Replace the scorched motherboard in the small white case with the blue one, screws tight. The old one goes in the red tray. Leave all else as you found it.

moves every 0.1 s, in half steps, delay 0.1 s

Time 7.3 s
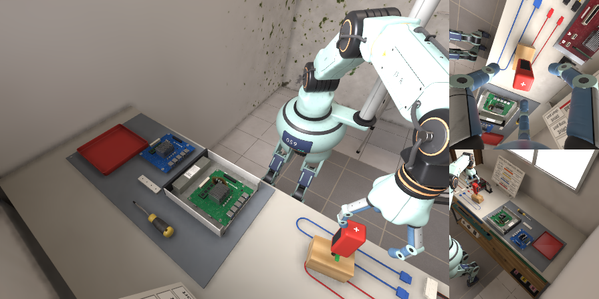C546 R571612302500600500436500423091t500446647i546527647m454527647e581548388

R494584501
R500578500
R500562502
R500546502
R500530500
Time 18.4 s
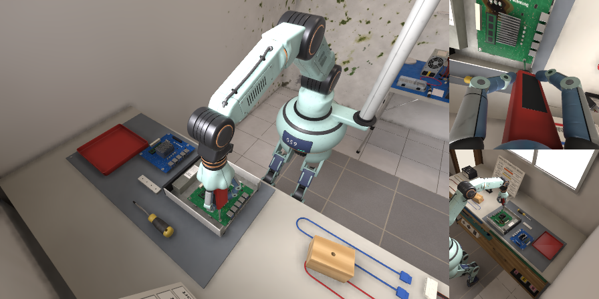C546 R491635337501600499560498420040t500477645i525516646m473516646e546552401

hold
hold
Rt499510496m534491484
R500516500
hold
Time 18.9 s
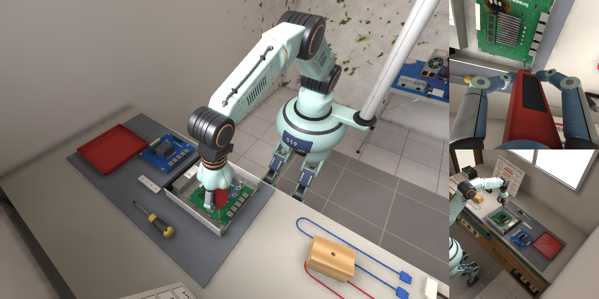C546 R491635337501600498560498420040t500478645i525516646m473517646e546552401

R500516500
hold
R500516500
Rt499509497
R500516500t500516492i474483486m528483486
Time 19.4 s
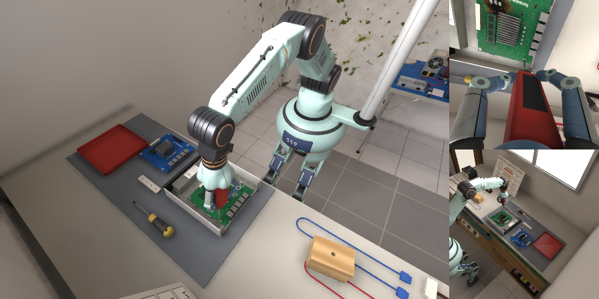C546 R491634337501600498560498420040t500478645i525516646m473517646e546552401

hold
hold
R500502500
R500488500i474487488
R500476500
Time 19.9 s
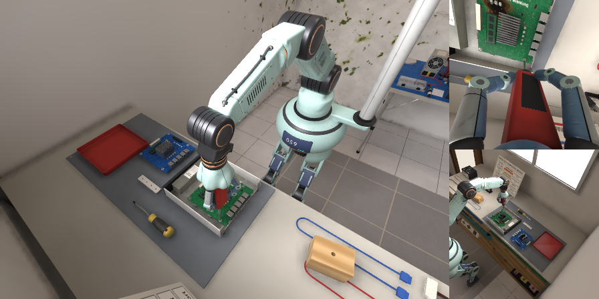C546 R491634337501600499560499420039t500477645i525513645m473515646e546552401

R495468505
R467472526
R436478549
R419488563t500517492i474489487
R414496568
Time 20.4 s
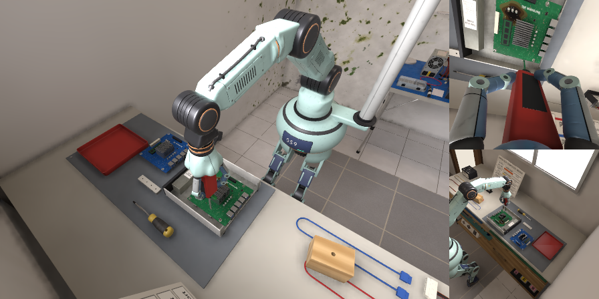C546 R481628344501600499560499420039t500477645i525513646m473515646e543552403

R419500564
R431502556
R455518536
R481530515
R496520501
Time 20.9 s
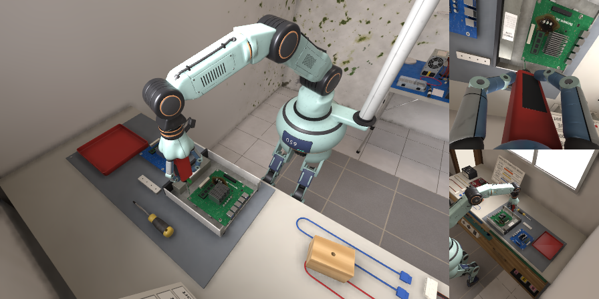C546 R464631358502600499560498420039t500477645i525514646m472515646e533557409

R500504500
Ri474490487m530486486
hold
hold
hold
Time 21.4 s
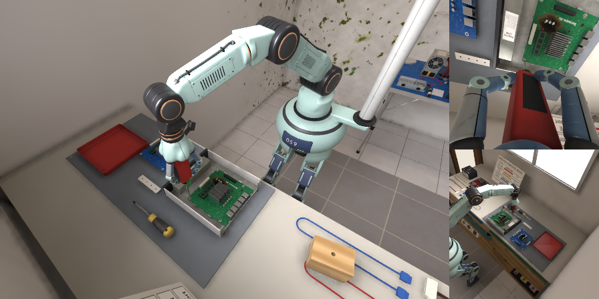C546 R464632358501600499560499420039t500478645i524514646m472515646e532558409

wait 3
R502504498
R503510496
R501512496i474489487m531487485
R500512498
R500514500
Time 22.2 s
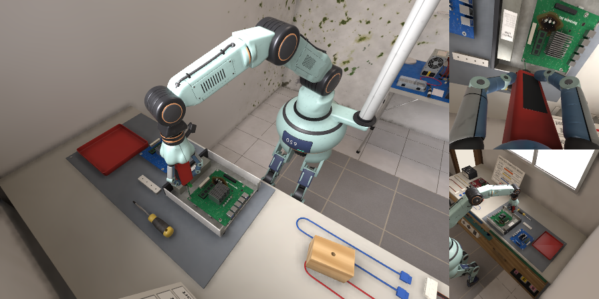C546 R464634358501600499560499420039t500478645i524514646m472515646e532558408

R502516502
R500516502
R500516500
Rt500515493
hold
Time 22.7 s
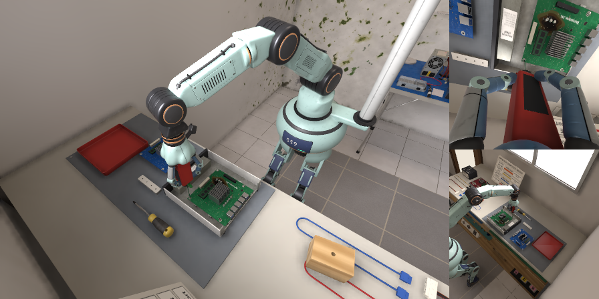C546 R464635358500600499560499420038t500478644i524515645m472515646e532558408

hold
hold
hold
R500516500
hold
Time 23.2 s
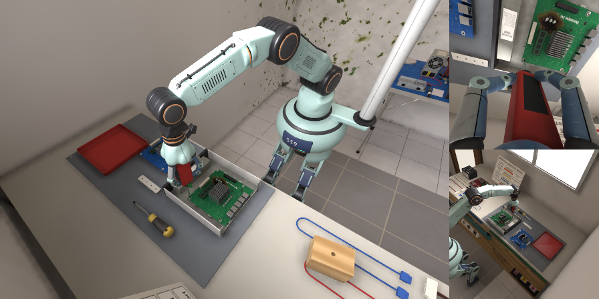C546 R464635358500600499560499420038t500478644i524515645m472515646e532558408

Rt500514494i473490488
R498516500
hold
R500516500
hold
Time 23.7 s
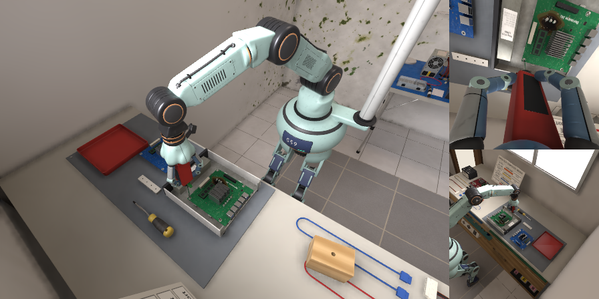C546 R464635358500600499560499420038t500478644i524515645m472515646e532558408

hold
hold
hold
hold
Rt500515493i475485487m529484486
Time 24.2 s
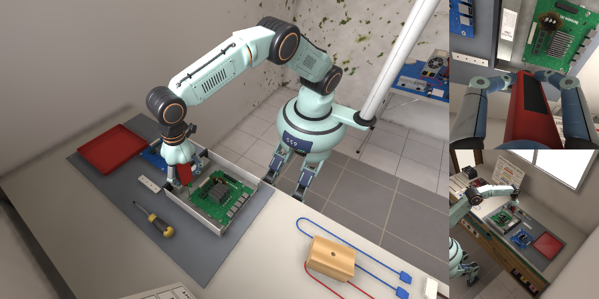C546 R464635358500600499560499420038t500478644i524515645m472515646e532558408

hold
R500518500
hold
R498518500
hold
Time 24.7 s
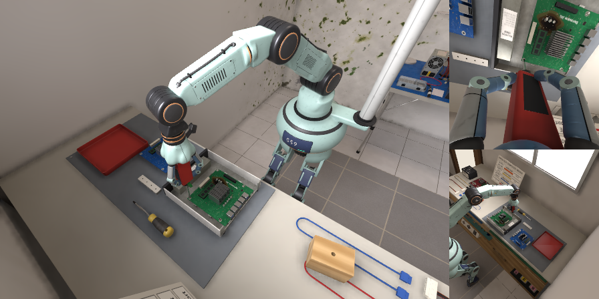C546 R464634358500600498560499420038t500478644i524514645m472515646e533558408

R500518500
hold
hold
hold
hold
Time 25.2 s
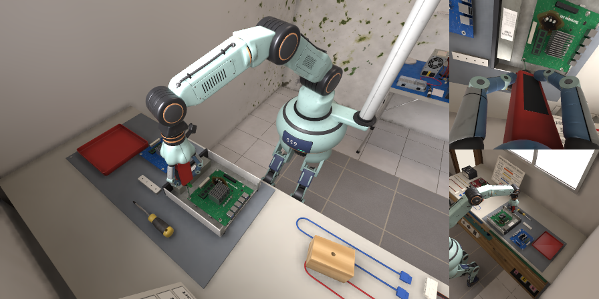C546 R464634357500600499560499420038t500478644i524513645m472515646e532558408

hold
hold
hold
hold
R500502500
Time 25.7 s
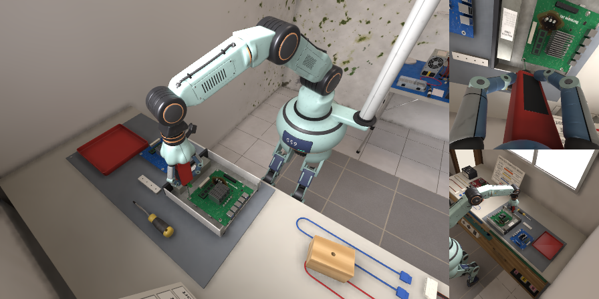C546 R464634357500600499560499420038t500478644i524513645m472515646e533558408

R500488500
R500478500
R503468505
R523472531
R542478557
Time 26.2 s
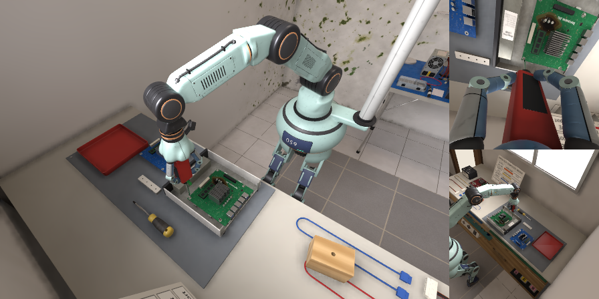C546 R464630358501600499560499420038t500478645i524513645m472514646e533557409

R554484573498500500500
R559492578
R559496576
R557498576
R554500569500500500500
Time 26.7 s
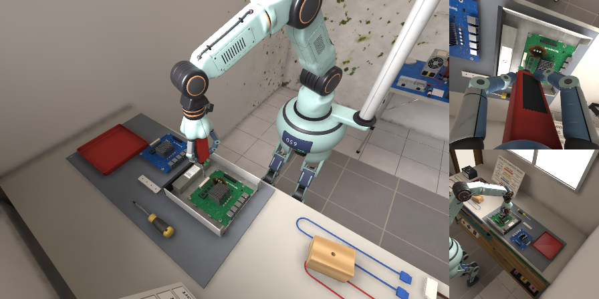C546 R478628376501600498560498420038t500478645i524512645m472514646e547537421

R546504559
R526516535500500498500
R510526514
R502518502
R500504500500500500500t500516492i475489487
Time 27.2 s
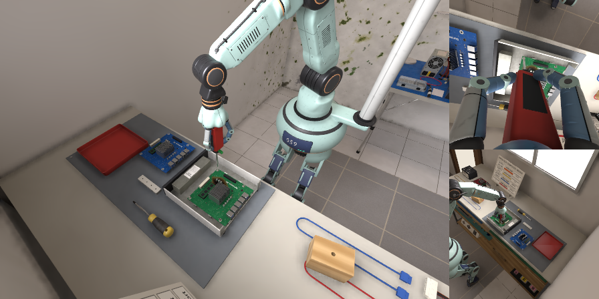C546 R488632389501600497560497420038t500478645i524512645m472514646e555530428

hold
hold
hold
hold
hold
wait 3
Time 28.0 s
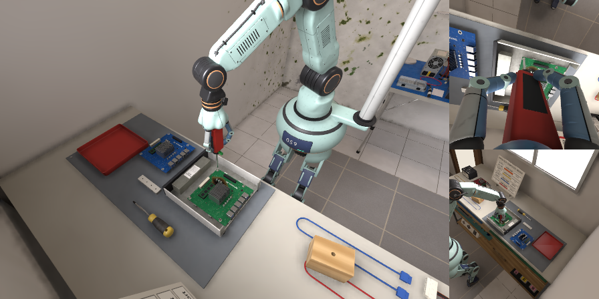C546 R488632389501600497560497420038t500478645i524512645m472514646e555530428

hold
R500500500
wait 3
R500504498i474490488m528485486
R499510496
R498512498
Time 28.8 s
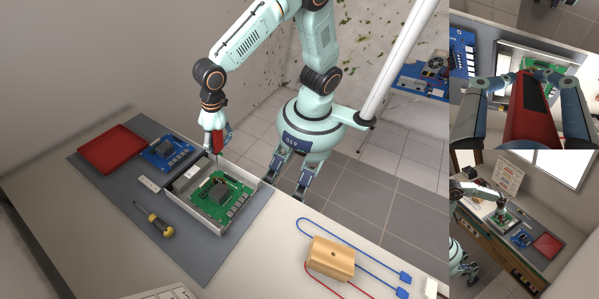C546 R488634388501600497560497420038t500478645i524513645m472514646e554531428

R500514500
R502514500
R502516500
R500516500
Ri476487487m529486486
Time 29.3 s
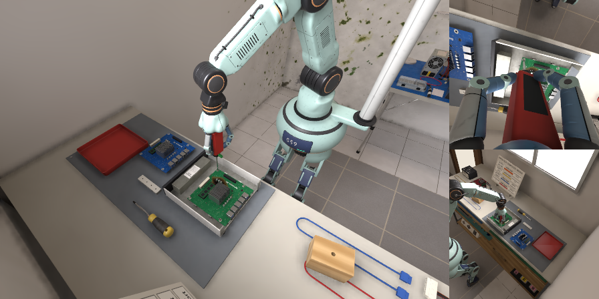C546 R488636388501600497560497420037t500478644i524513645m472513646e553531427

hold
hold
hold
hold
R500514500
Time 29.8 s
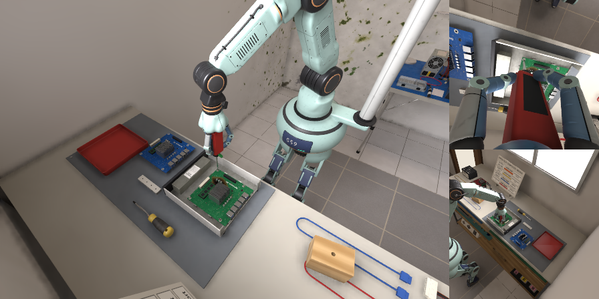C546 R488636388501600497560497420037t500478644i524512645m472514646e553531427

hold
hold
hold
hold
hold
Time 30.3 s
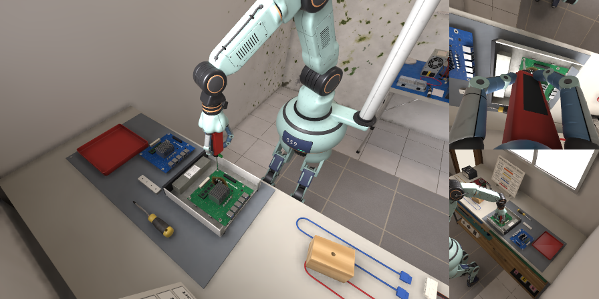C546 R488636388501600497560497420037t500478644i524512645m472514646e553531427

hold
hold
hold
R500512500
hold
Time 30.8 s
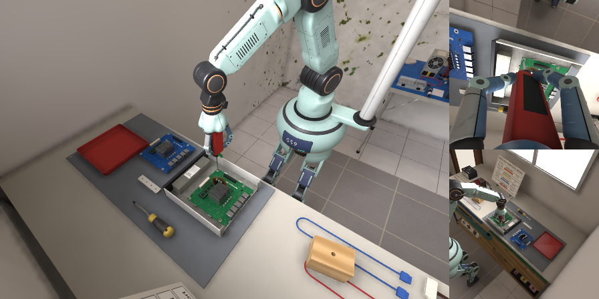C546 R488635388501600497560497420037t500478644i524512645m472514646e553531427

hold
hold
hold
hold
hold
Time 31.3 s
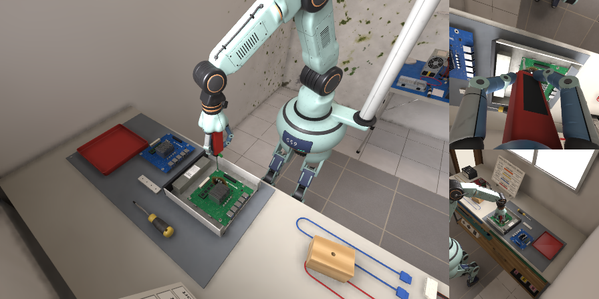C546 R488635388501600497560497420037t500478644i524512645m472514646e553531427

hold
R500514500
hold
hold
hold
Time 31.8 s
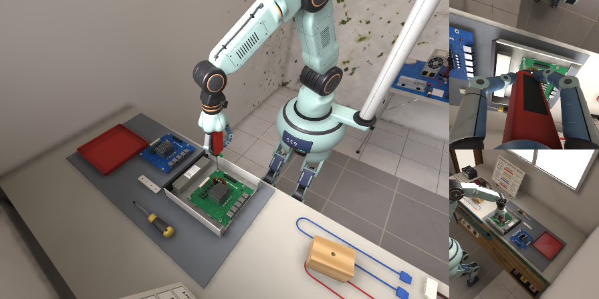C546 R488635388501600497560497420037t500478644i524512645m472514646e553531427

hold
hold
hold
hold
hold
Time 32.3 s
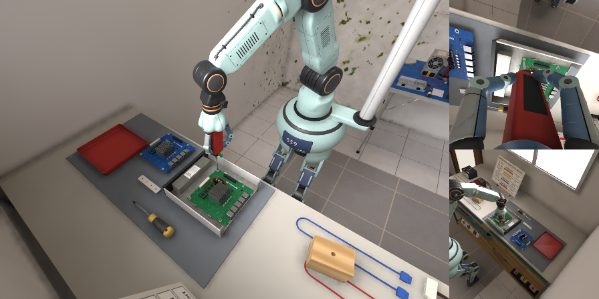C546 R488635388501600497560497420037t500478644i524512645m472514646e554531427

R500502500
R500488500
R500478500
R505470497
R531472477
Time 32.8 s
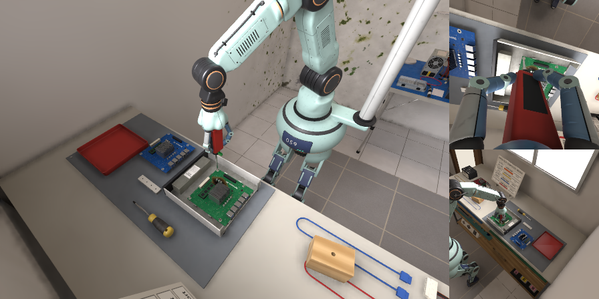C546 R488632388501600497560497420037t500478644i524512645m472513646e554531428

R557478454
R576486443
R578494441
R574500442498500500500
R562504450
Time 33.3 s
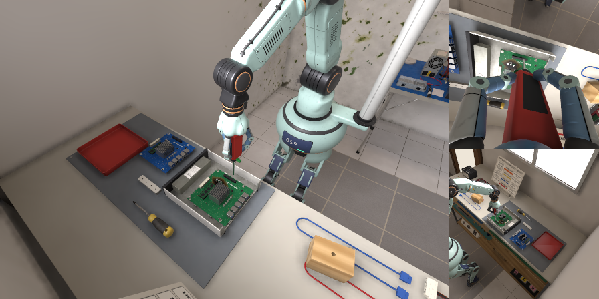C546 R505628375500600498560498420037t500478644i524512645m472513646e563527427

R540518473
R514526490
R502520498
hold
hold
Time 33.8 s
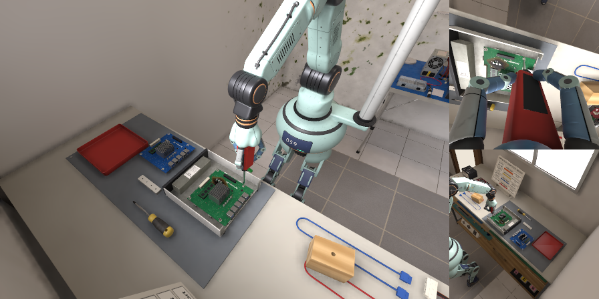C546 R512633369501600497559497420037t500478644i524512645m472513646e565528425

hold
hold
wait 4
R500504498
R500508498
R500512500
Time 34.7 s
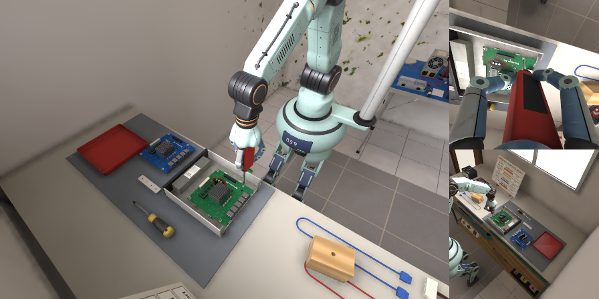C546 R512634369501600497560497420037t500478644i524512645m472513646e564528424

R500514500
R500514500
R502514500
R502516500
hold
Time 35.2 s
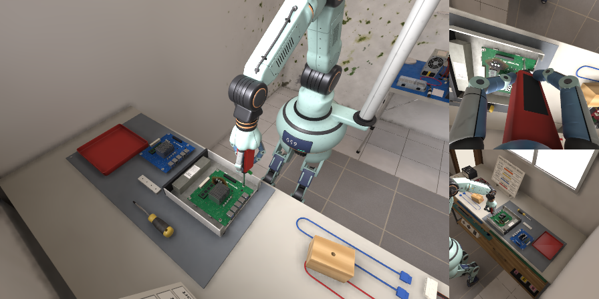C546 R512636369500600496559497420037t500478644i524512645m472513646e564528424

hold
hold
R500514500
hold
hold
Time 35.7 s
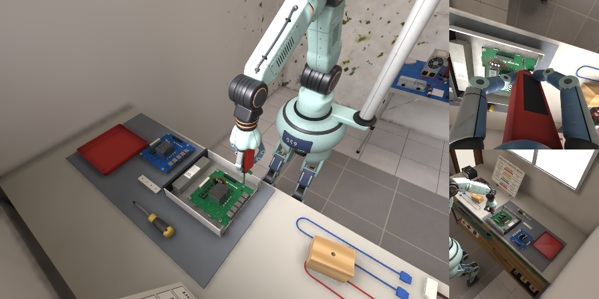C546 R512636369500600496559497420037t500478644i524512645m472513646e564528424

hold
hold
hold
hold
hold
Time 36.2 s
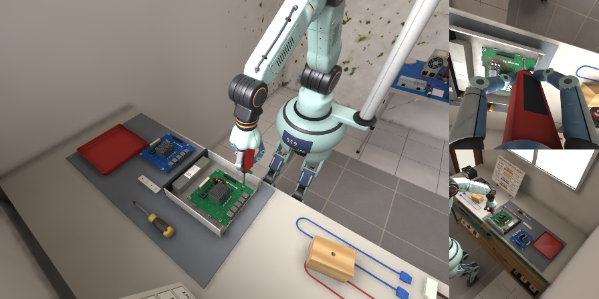C546 R512635369500600496559497420037t500478644i524512645m472513646e564528424

hold
R500516500
hold
hold
hold
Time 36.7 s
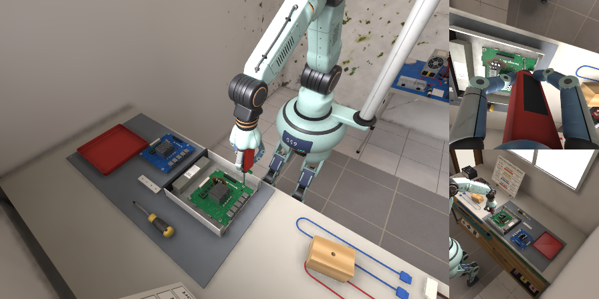C546 R512635369500600496559497420037t500478644i524512645m472513646e564528424

R500516498
hold
hold
hold
R500516500
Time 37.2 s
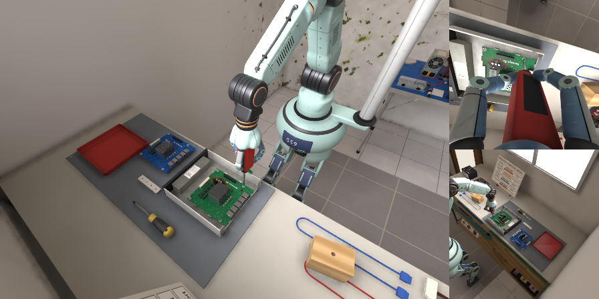C546 R512635369500600497559497420037t500478644i524512645m472513646e564528424

hold
hold
hold
hold
hold
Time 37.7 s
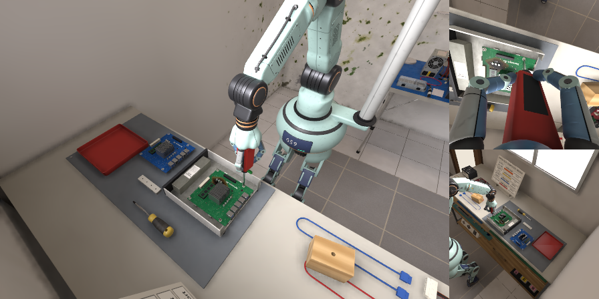C546 R512635369500600496559497420037t500478644i524512645m472513646e564528424

hold
hold
hold
hold
R502504500
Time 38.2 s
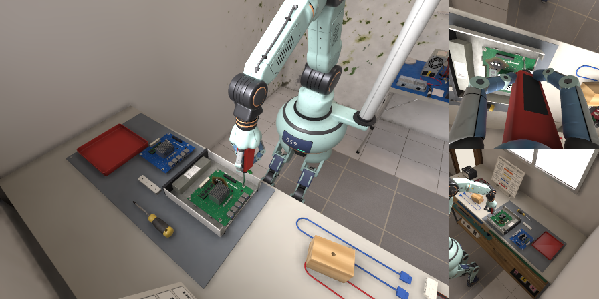C546 R512635369500600496559497420037t500478644i524512645m472513646e564528424

R502490500
R500468500
R500444498
R505422493
R515416482500498500500
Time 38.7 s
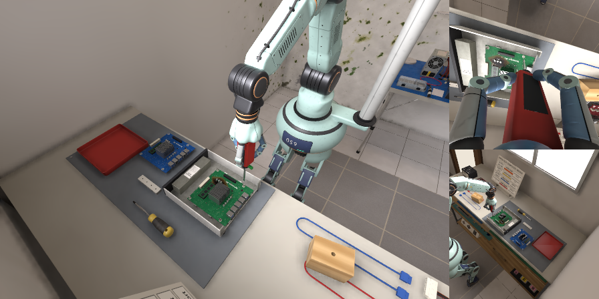C546 R512626369501600497560497420037t500478644i524511645m472513646e566527426

R537444456500496498500
R557476431500496498500
R570496419500496500500
R572500418500496500500
R570498419498496500500
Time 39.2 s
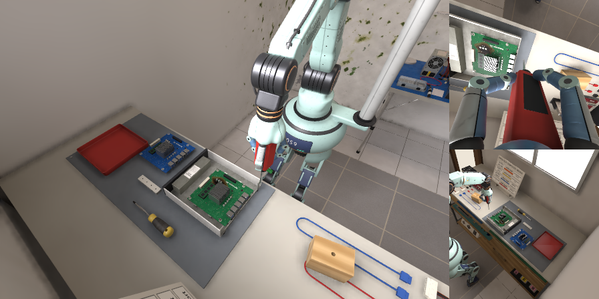C546 R526616353501600497562497422037t500478644i524511645m472513646e570526424

R567498423498496498500
R569500423498496498500
R570500419498496500500
R570500419498496500500
R569500423498496498500
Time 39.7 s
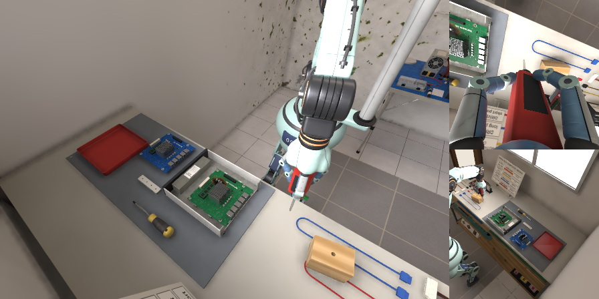C546 R545616331501600497565497424037t500478644i524511645m472513646e572531412

R567500423498496498500
R567498423498496500500
R565500424498496500500
R557504433498496500500
R539514456
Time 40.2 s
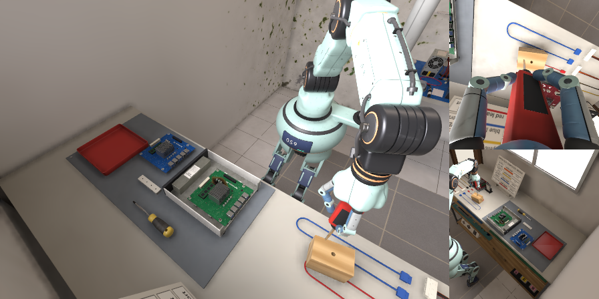C546 R563617309501600497568497427037t500478644i524511645m472513646e577540397

R522520478
R508514491
hold
R500498500
hold
hold
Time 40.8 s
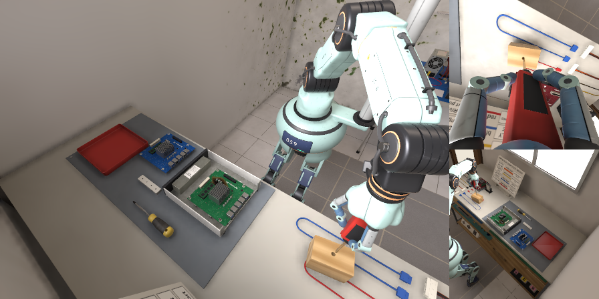C546 R567620304501600497568496427037t500478644i524511645m472513646e578545391

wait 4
R498504502
R497510504
R497516504
R500520502
R500532500
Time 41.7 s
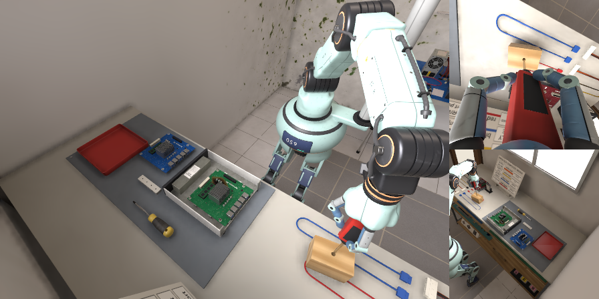C546 R567623305502600496568496427037t500478644i524511645m472513646e578545391

R500544500
R500550502
R500548502i475490488
R500538502
R500524500
